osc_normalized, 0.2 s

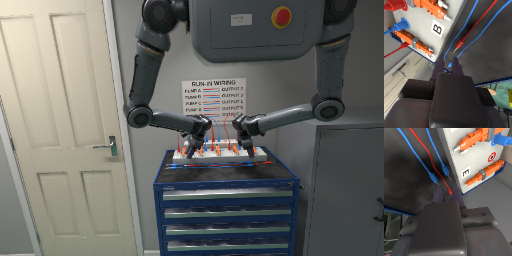R 395 -136 68, 28 -35 -90, 92 -17 35, 21. L 402 207 73, 23 41 -88, -91 -22 -34, 21. Base. Camera -602 157 463, 97 2 -23, 1 -100 -5

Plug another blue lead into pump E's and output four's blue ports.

[-0.062, 0.042, -0.048, -0.235, 0.269, 0.087, 0.55, -0.079, 0.258, -0.063, 0.184, 0.279, -0.152, 0.55, 0.000, 0.000, 0.000]
